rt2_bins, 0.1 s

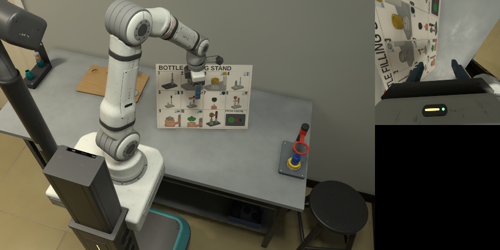R 434 -154 271, 1 -1 -100, -89 -47 0, 71. Base. Camera -490 -409 1246, 59 19 -78, 31 -95 1

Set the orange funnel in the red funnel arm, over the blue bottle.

0 127 154 128 128 128 143 89 128 128 128
